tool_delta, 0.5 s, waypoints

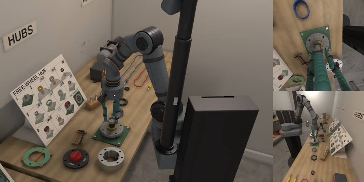R -59 913 1142, 1 100 0, 98 0 19, 46. Base. Camera 1013, 4 55 84, 100 -7 0

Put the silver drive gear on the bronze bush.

R501501509500500500490
